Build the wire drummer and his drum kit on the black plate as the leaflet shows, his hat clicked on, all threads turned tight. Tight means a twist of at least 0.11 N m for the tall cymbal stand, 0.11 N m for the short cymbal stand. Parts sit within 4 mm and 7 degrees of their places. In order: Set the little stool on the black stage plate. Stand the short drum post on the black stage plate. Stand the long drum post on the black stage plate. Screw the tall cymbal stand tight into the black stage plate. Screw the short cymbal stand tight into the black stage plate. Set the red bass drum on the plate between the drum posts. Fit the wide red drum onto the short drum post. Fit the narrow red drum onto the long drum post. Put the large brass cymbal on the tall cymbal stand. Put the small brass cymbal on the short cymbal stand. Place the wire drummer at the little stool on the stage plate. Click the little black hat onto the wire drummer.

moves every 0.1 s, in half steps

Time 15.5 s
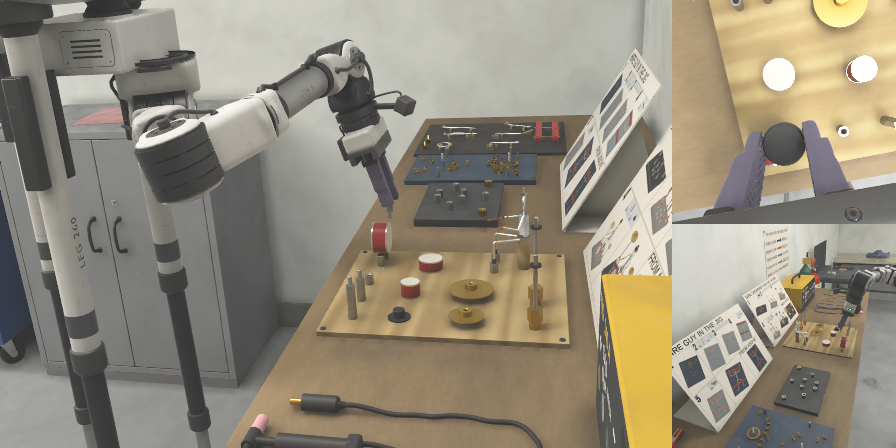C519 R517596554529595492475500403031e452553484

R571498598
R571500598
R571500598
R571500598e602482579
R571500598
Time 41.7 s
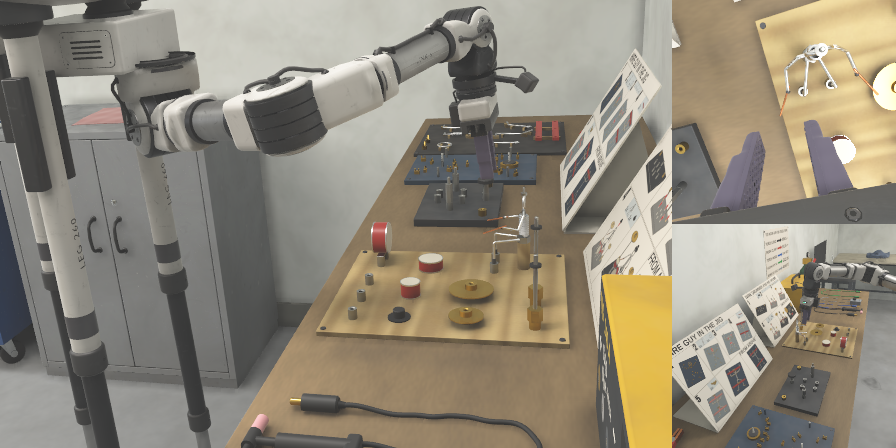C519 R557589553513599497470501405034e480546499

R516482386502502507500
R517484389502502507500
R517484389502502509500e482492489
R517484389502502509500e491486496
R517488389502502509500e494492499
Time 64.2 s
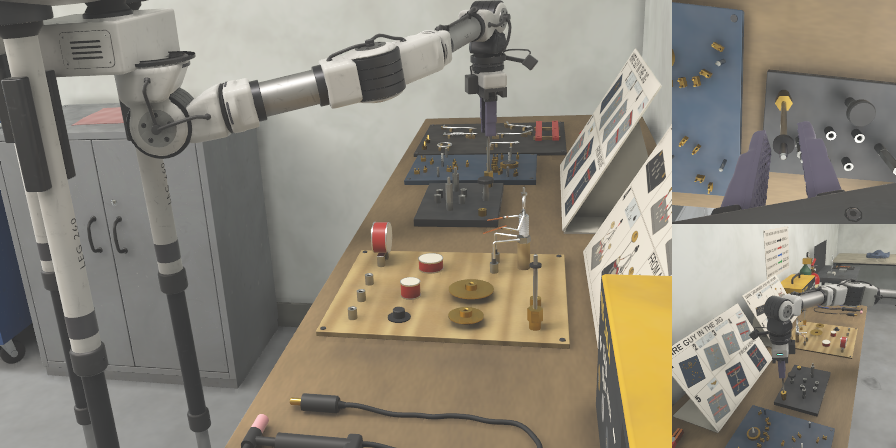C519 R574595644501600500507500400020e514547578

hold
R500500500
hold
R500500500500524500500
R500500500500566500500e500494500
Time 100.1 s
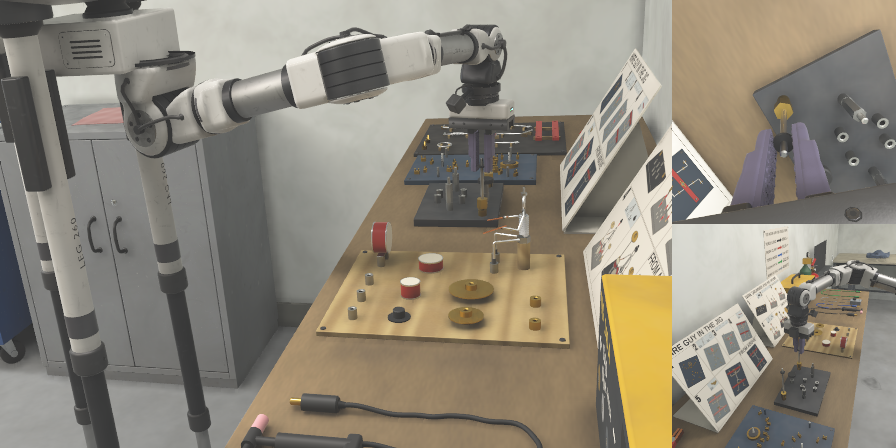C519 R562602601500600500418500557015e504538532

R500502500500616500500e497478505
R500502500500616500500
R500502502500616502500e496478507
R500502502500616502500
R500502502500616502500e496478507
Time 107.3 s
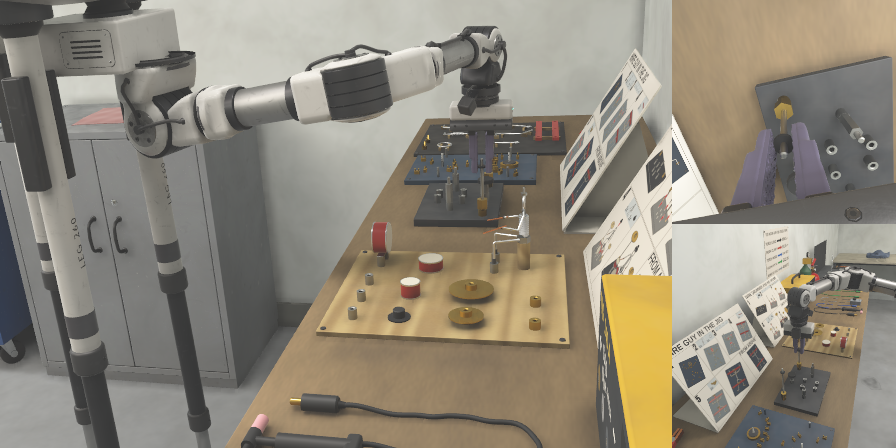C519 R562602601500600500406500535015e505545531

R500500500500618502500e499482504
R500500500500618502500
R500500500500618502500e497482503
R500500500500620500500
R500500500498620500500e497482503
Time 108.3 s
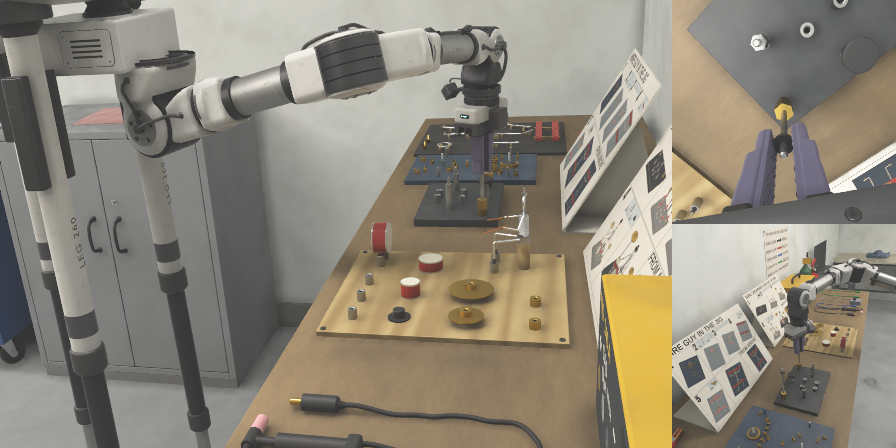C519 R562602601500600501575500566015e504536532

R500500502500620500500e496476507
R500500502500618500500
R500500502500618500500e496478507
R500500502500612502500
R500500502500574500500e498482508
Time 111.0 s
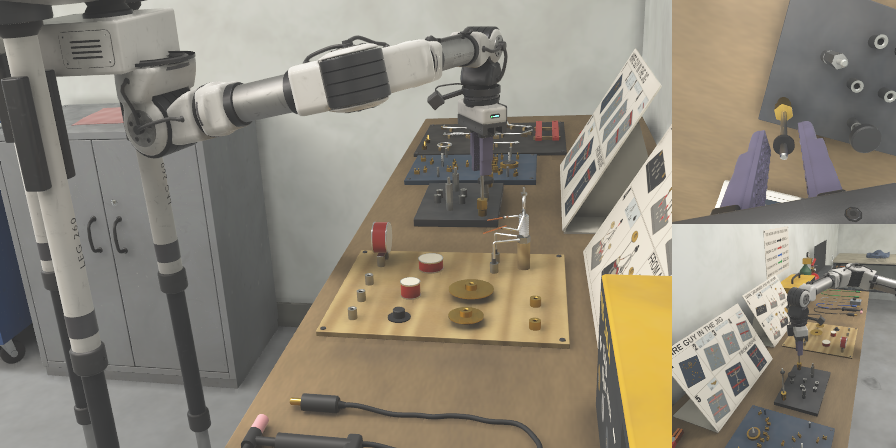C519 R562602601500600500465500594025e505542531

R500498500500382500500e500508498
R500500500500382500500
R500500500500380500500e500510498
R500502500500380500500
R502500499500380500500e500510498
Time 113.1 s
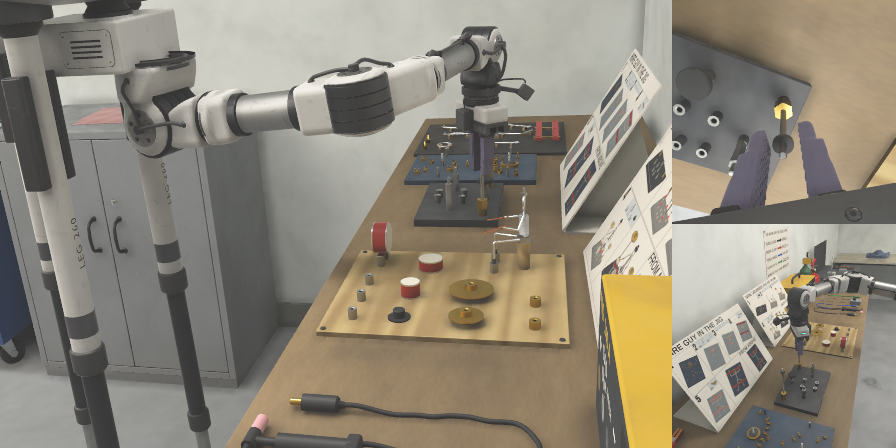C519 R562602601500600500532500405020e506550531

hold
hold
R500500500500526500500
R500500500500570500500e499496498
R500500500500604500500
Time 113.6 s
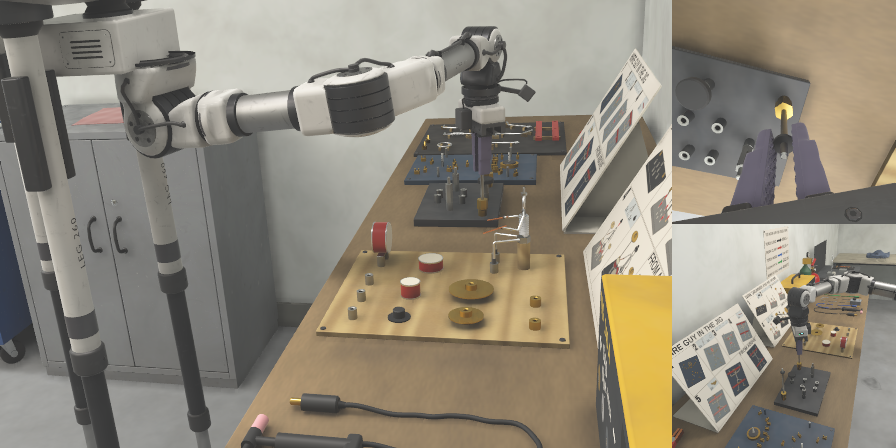C519 R562602601500600500512500401015e506550531

R500500500500616500500e498488500
R500500500500618500500
R500500498500620500500e500486502
R500500498498620501500
R500500500498620501500e498484501
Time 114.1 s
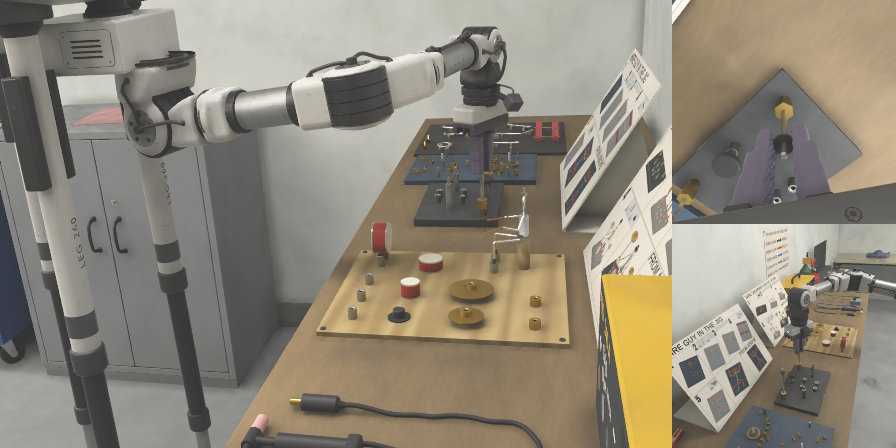C519 R562602601501600500422501438015e505547531

R500500500498618501500
R500500500500618500500e498490500
R500500500500620500500
R500500500500620500500e500488502
R500500500500620502500e499482504
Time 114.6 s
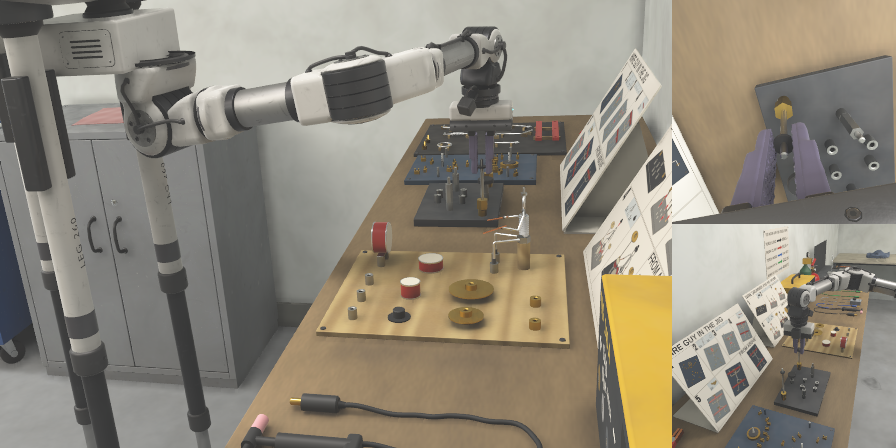C519 R562602601500600500406500535015e505545531

R500500500500618502500
R500500500498618500500e498488501
R500500500498618500500e496482501
R500500500500620500500
R500500500500620500500e498484501
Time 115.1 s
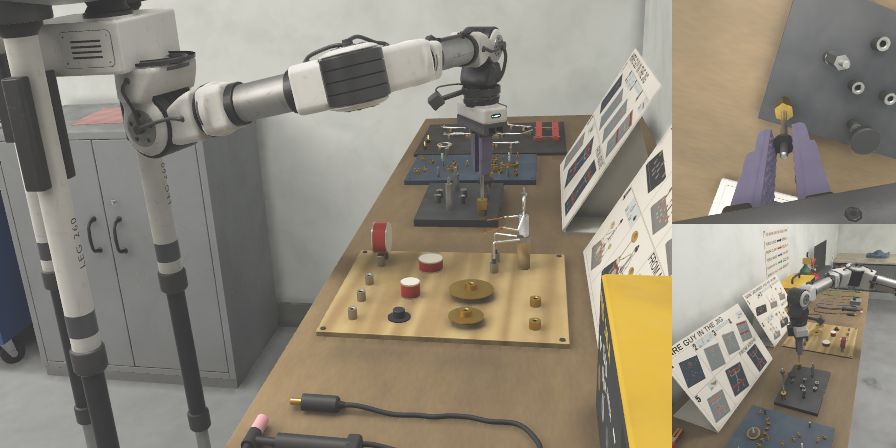C519 R562602601500600500482500598015e505541532

R500500500500620500500
R500500500500618500500e497480503
R500500500500620500500
R500500500500620502500e497478505
R500500500500620502500
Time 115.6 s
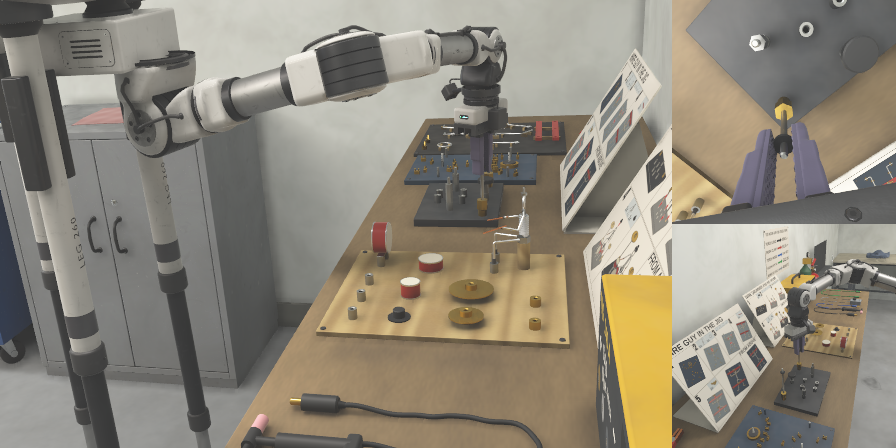C519 R562602601500600501576500565015e504537532

R500500500500618500500e496476507
R500500500498618500500
R500500502500618500500e496474509
R500500502500594500500
R500500502500552500500
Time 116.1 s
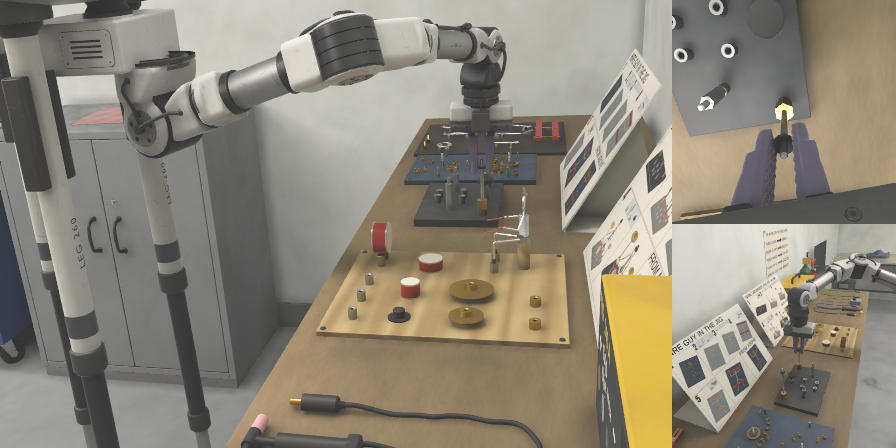C519 R562603601501600501596500474015e503531534

hold
hold
hold
R500500500500498500510
hold
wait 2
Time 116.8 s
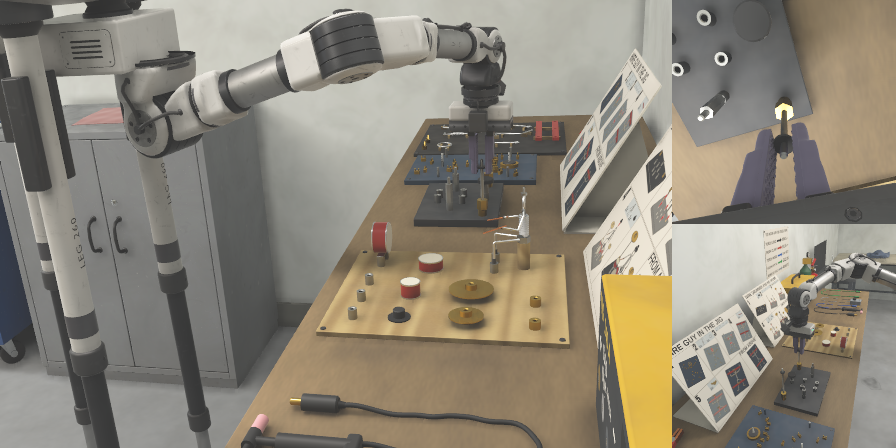C519 R562603601501600501594500467015e503531534

hold
hold
R500500500500476500500
R500500500500432500500e503512497
R500500500500396500500
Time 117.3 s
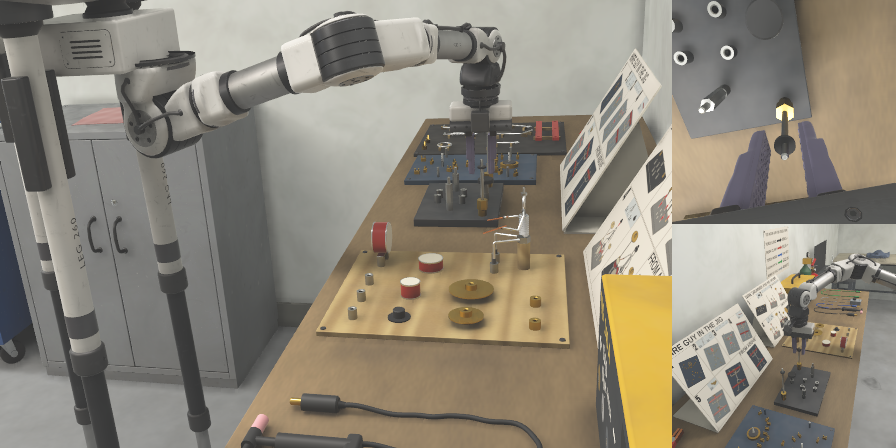C519 R562603601500600501599500486025e503532533

R500500498500382500500e503518495
R500502498500380500500
R500500500500380500500e505520497
R500500500500382500500
R500500500500382500500e503518497
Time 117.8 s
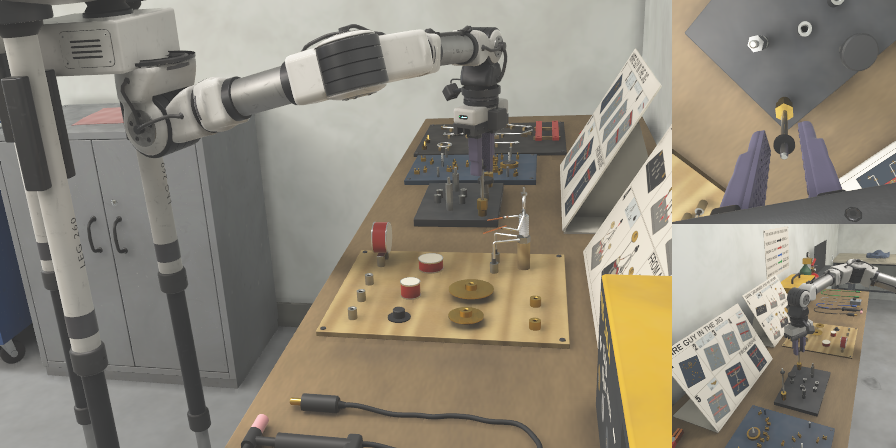C519 R562602601500600500563500578025e504537532

R500502500500382500500
R500500500500380500500e502514499
R500500500500380500500
R500500500500380500500e502512499
R500500500502382500500
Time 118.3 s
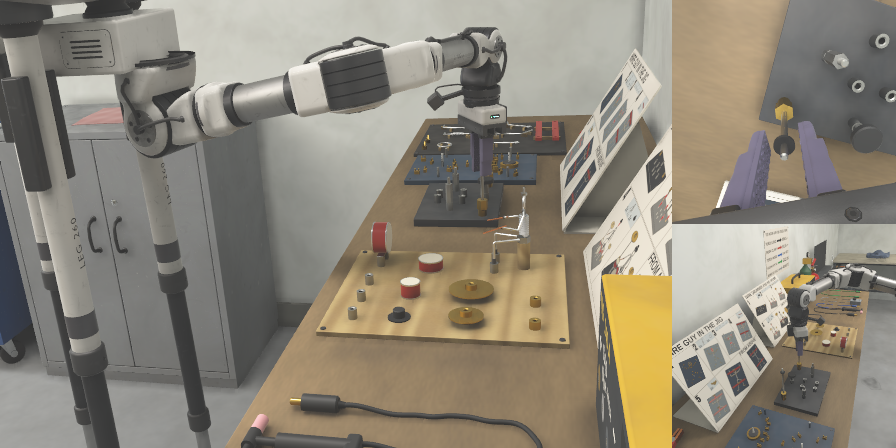C519 R562603601500600500465500594025e505542531

R500500500500382500500e500510498
R500502500500380500500
R500500500500380500500e502510500
R500500500500380500500
R500500500500382500500e500510498
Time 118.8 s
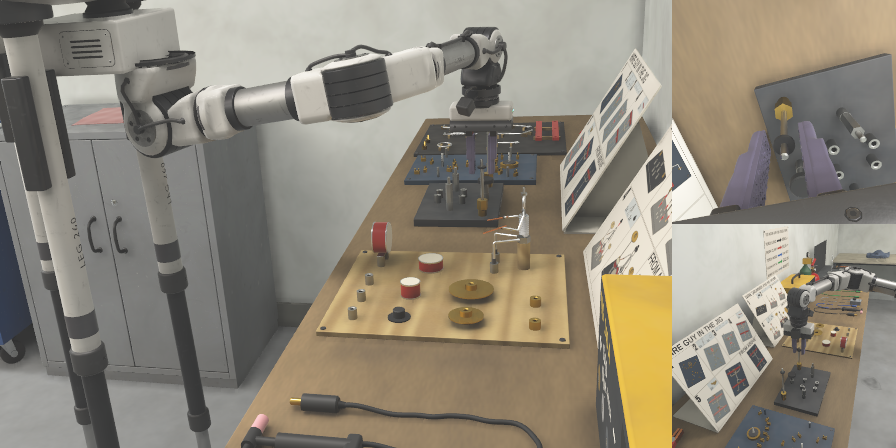C519 R562603601500600500402500518025e505545531

R500500500500382500500
R502500500500380500500e499506498
R500500500502380500500
R500500500502380500500e500508498
R500500500500382498500
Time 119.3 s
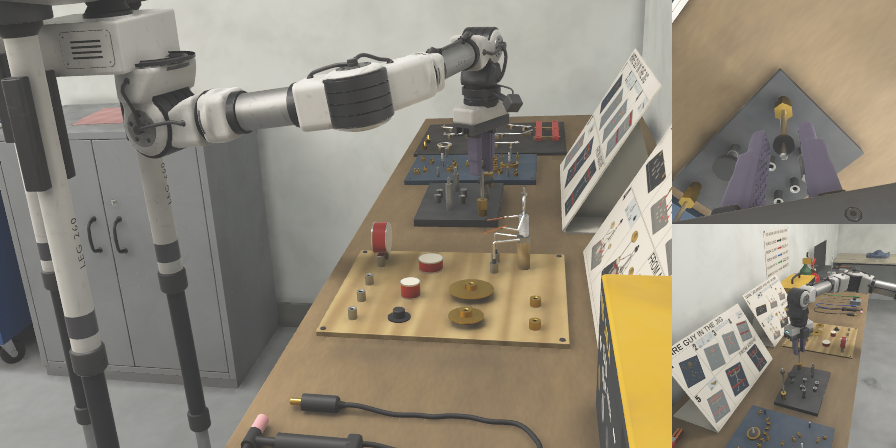C519 R562603601500600500434500425025e506548531

R500500500500382498500e500508498
R500500500500380500500e499506498
R500500500500380500500
R500500500500406500500e499506498
R500500500500450500500
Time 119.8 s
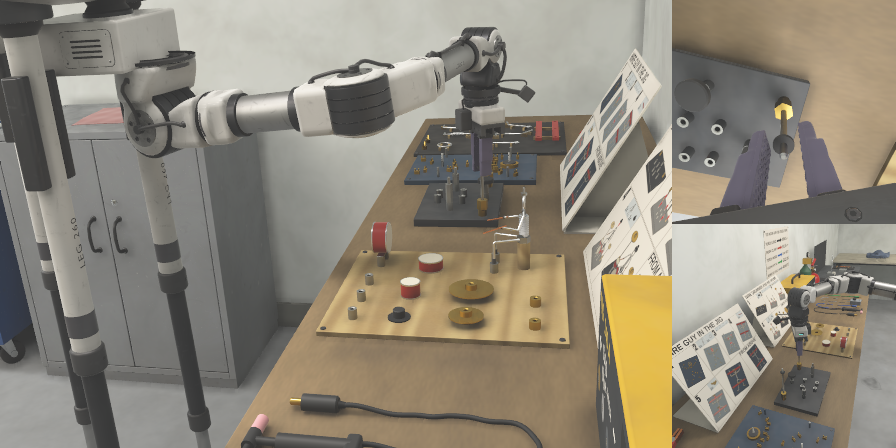C519 R562603601501600500526500403025e506550531

hold
hold
R500502500502500500475
hold
hold
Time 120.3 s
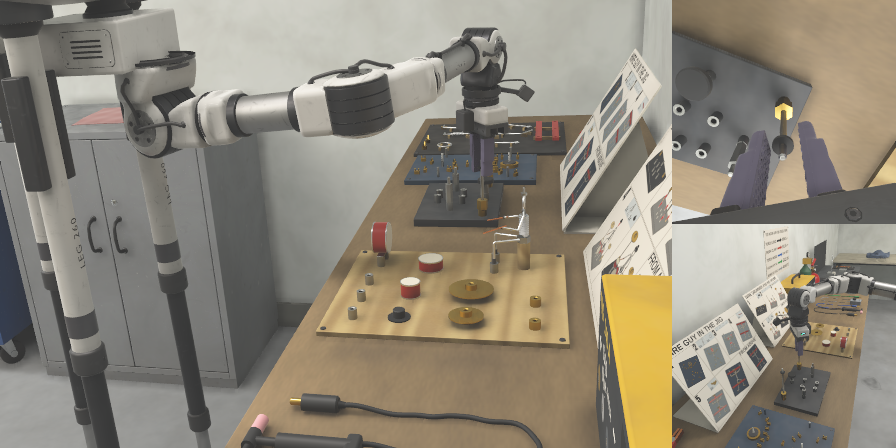C519 R562603601500600501533501406024e506550530

hold
hold
hold
R500500498498526500500
R500500500498570500500e500490502
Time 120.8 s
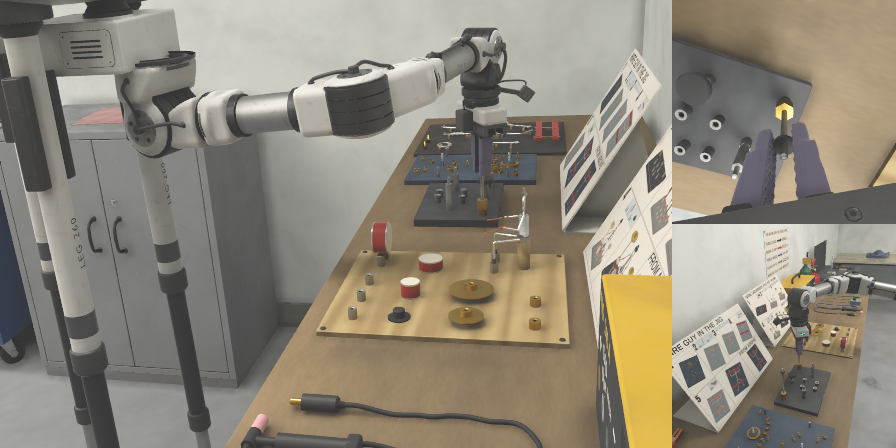C519 R562603601501600501522501402015e506550530

R500500500498604500500
R500500498498616500500e500486502
R500500498498618501500
R500500498500620502500e500488502
R500500500500620500500
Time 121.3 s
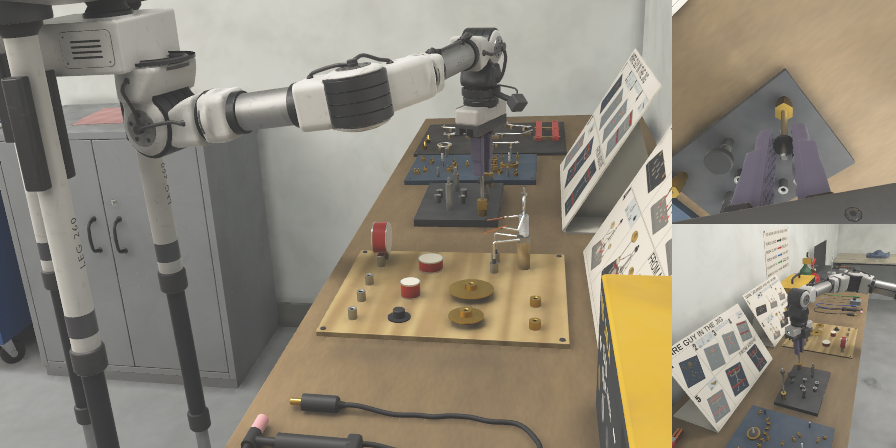C519 R562603601500600500429501430015e506548531

R500500500498618500500e500490502
R500500500498618500500
R500500500500620502500e498484501
R500500498500620502500
R500500498500618502500
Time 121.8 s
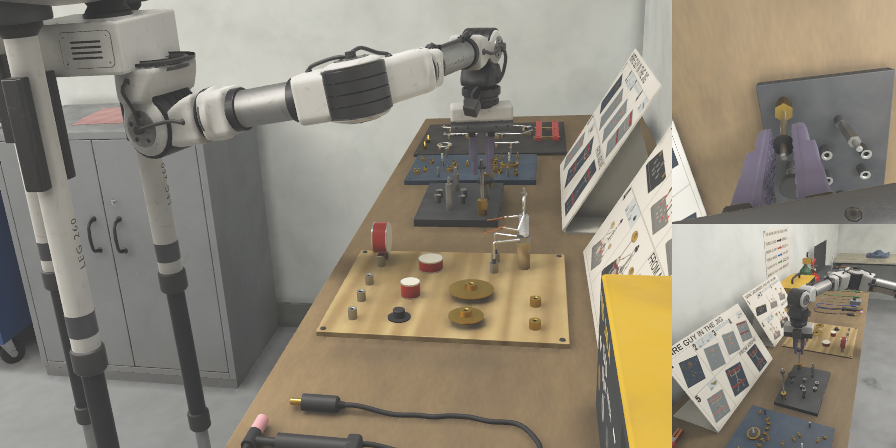C519 R562603601500600500403500525015e505545531

R500500500500618500500e500488502
R500500500500620500500
R500500500500620500500e498482501
R500500500500620502500
R500500500500618502500e499484504
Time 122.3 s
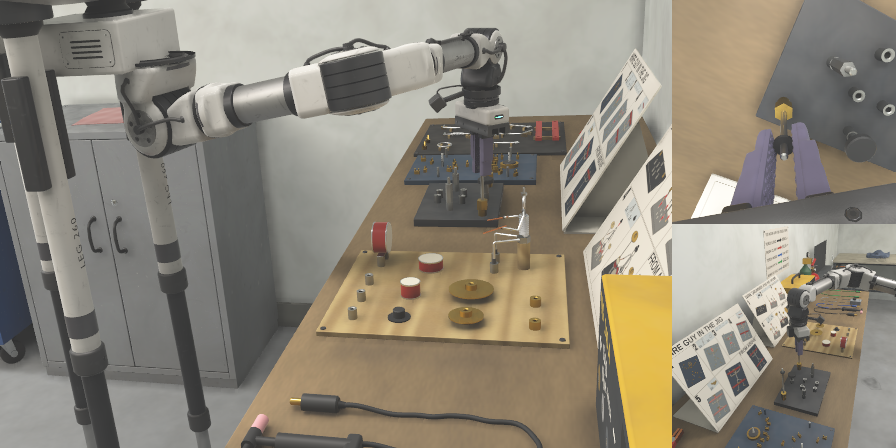C519 R562603601500600501472499596015e505542531

R500500500498618501500
R500500500498620500500e497480503
R500500500498620500500
R500500500500618500500e495476503
R500500500500618500500
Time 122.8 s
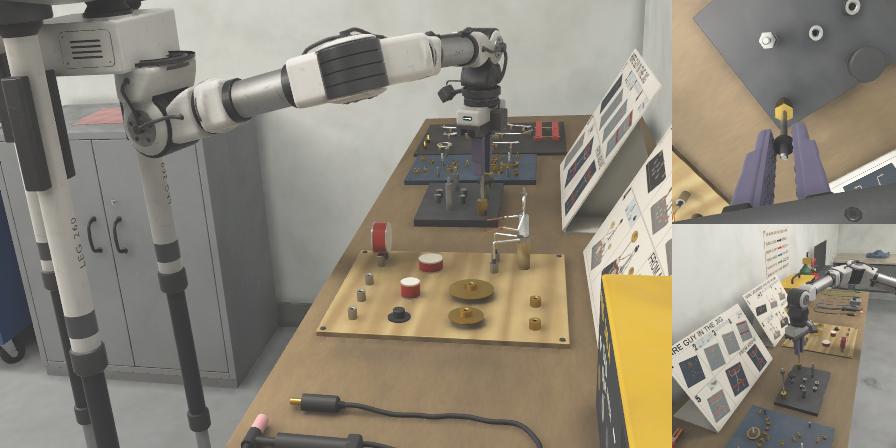C519 R562603601500600501568499574015e504538532

R500500500500620500500
R500500500500620500500e497480505
R500500500500618502500
R500500500500618502500e496472509
R500500500500594500500
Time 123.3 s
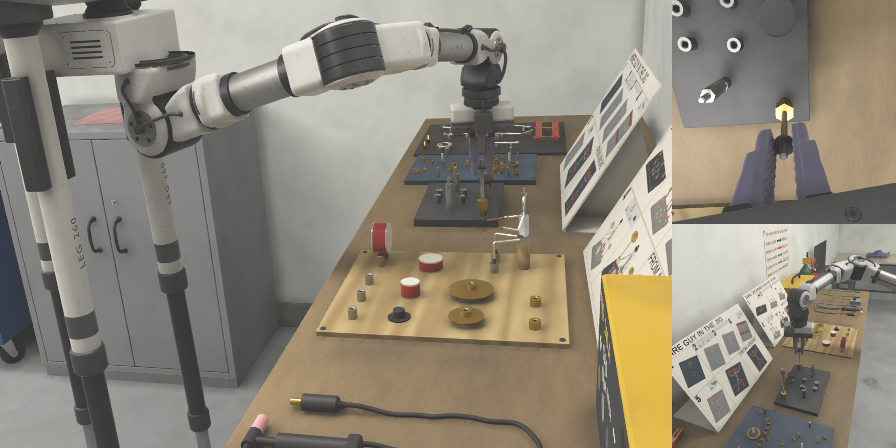C519 R562603601500600501598500480015e503533533

R500498500498552500500
hold
hold
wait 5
R500496500500500500510
R500496500500500500509
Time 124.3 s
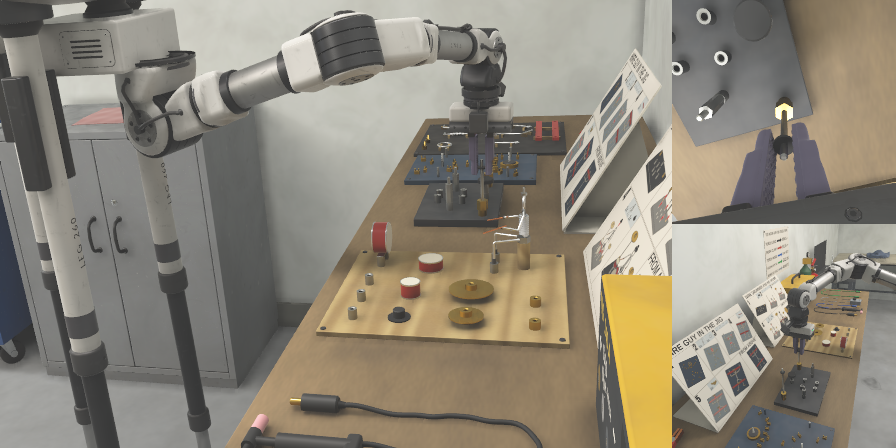C519 R562603601500600500595500468015e503531534

hold
hold
hold
R500502500
R500502500500476500500
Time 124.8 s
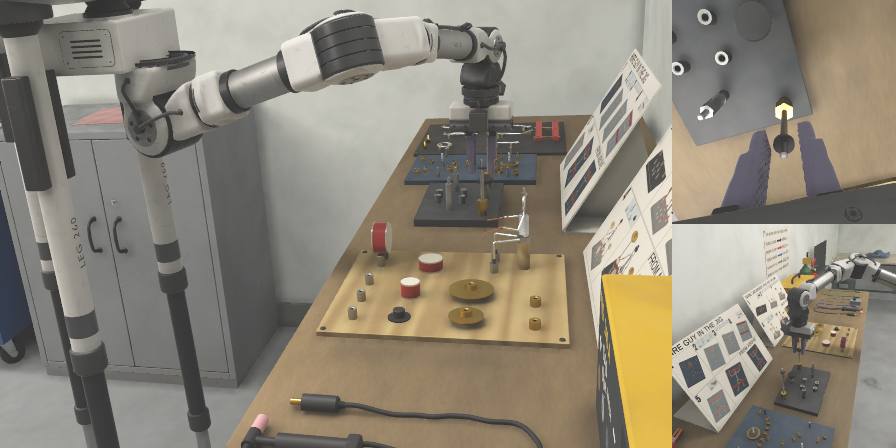C519 R562603601500600500595500468024e503531534

R500502500500432500500
R500500500502396500500e504522493
R500500500502382500500
R500500500500380500500e503516497
R500500500500380498500
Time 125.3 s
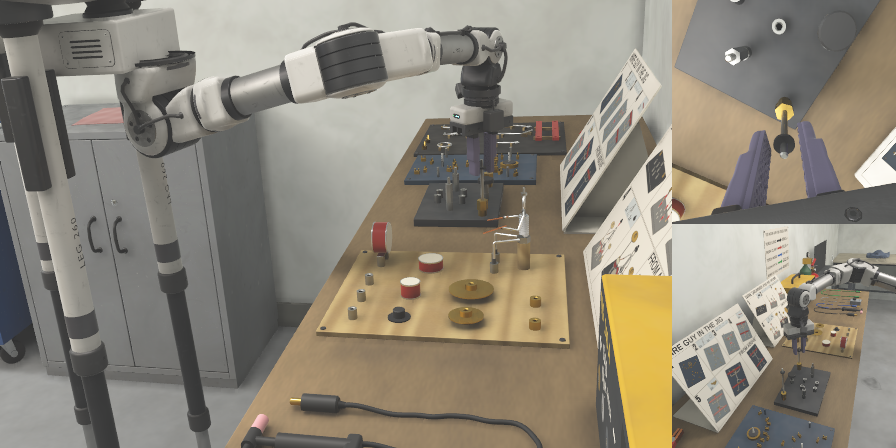C519 R562603601500600500583500555024e504536532

R500500500500382500500e503518497
R500500500500382500500
R500502500500382500500e502514499
R500500500500380500500
R500500500500380500500e502514499
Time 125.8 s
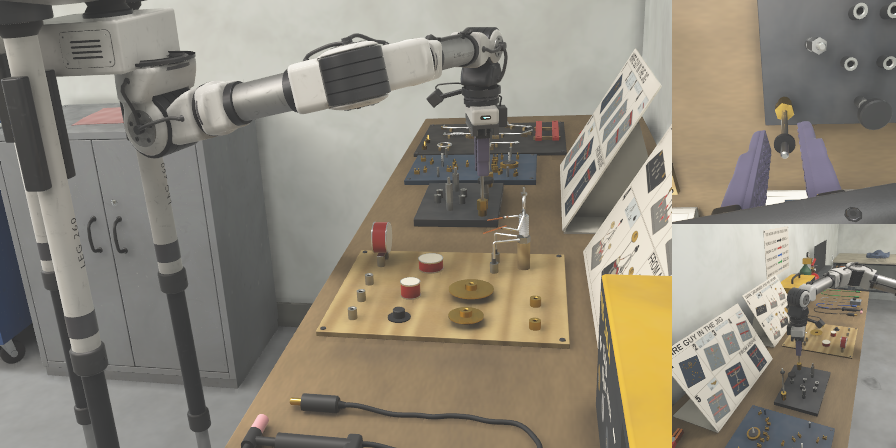C519 R562603601500600500495500600024e505540532

R500500500500380500500
R500500500500382500500e500510498
R500502500500382500500
R500500500500382500500e500510498
R500500500502380500500
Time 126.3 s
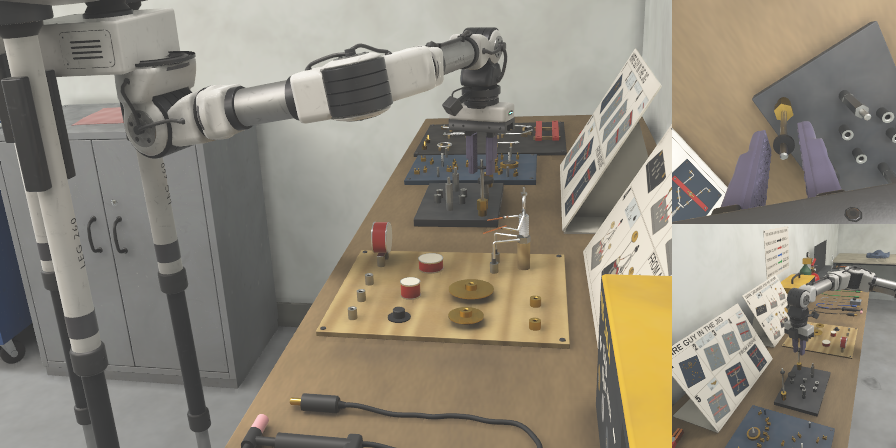C519 R562603601500600500412500547024e505544531

R500500498502380500500e500508498
R500502500500382500500
R500500500500382498500e500508498
R500500502500380500500
R500498498500380500500e500508498
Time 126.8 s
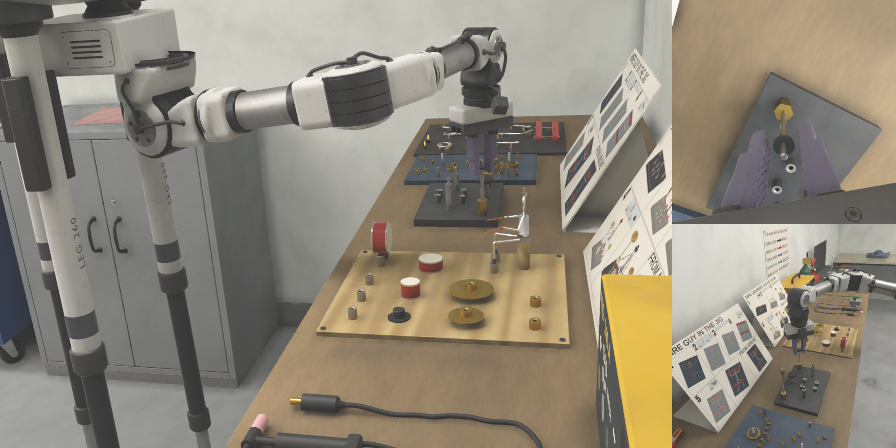C519 R562603601500600500414500448024e505547531

R500500500500382500500
R500500500502382499500e500506498
R500502500502380500500
R500500498500380500500e500502500
R500500500500382498500
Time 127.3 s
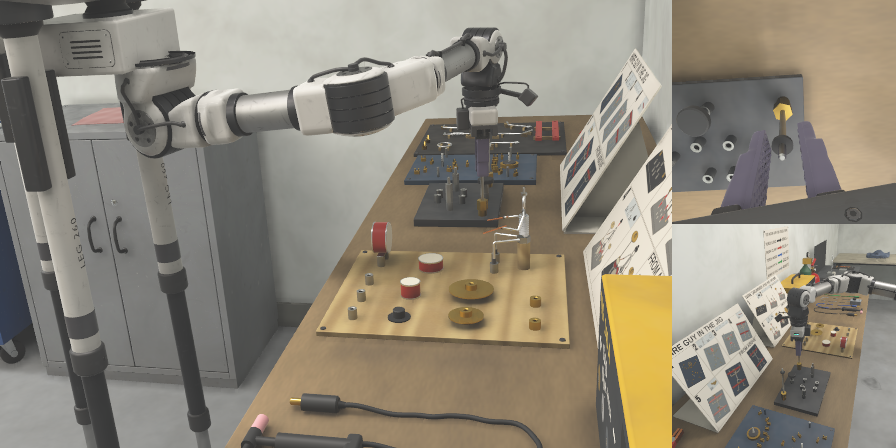C519 R562603601500600500501500400024e506550531

R500500502500406498500
R500500500500450500500
R500500500500484500500
hold
hold
hold
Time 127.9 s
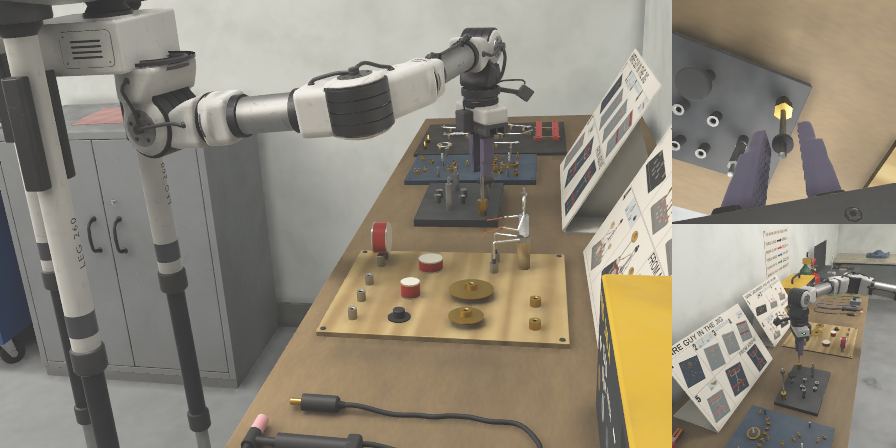C519 R562603601501600500533500406024e506551530

hold
hold
R500502500
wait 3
R500500500500500500476
hold
hold
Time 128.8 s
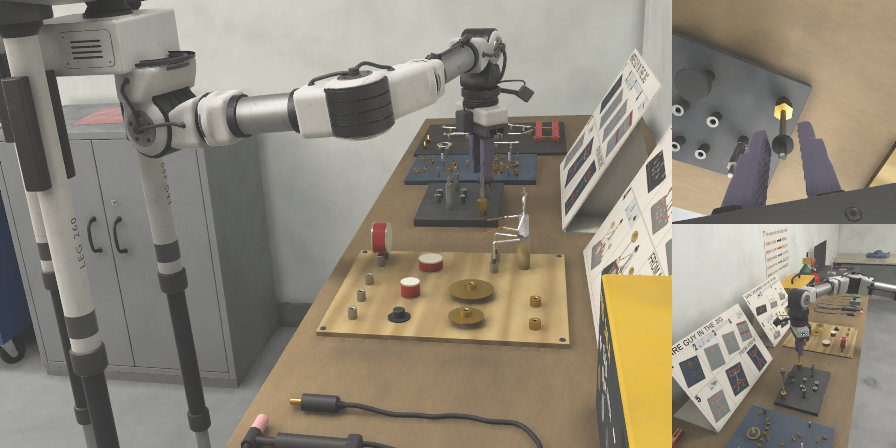C519 R562603601501600500533500405020e506551530

hold
hold
hold
R500500500500508500500
R500500500500544500500e498488500
R500500498500582500500
